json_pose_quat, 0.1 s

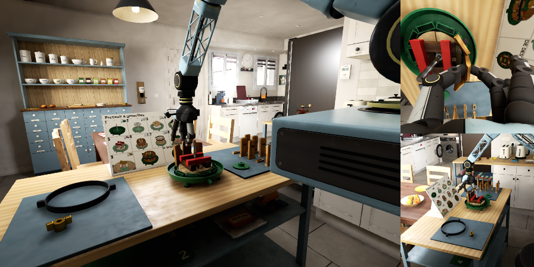R 786 -12 138, 6 -1 -100, 99 -14 6, 3, tips 0 -13 174, 30 100 175, 0 13 177, -30 105 172. Camera 8 475 360, 79 -58 -19, -59 -81 -2
{"arm": {"position": [0.786, -0.012, 0.138], "rotation": [0.023, 0.756, 0.653, 0.019], "gripper": 0.003, "thumb": [0.000, -0.013, 0.174], "index": [0.030, 0.100, 0.175], "middle": [0.000, 0.013, 0.177], "ring": [-0.030, 0.105, 0.172]}}

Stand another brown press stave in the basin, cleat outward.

{"arm": {"position": [0.785, -0.012, 0.130], "gripper": 0.000, "thumb": [0.000, 0.014, 0.159], "middle": [0.000, -0.029, 0.150], "ring": [-0.030, 0.108, 0.170]}}
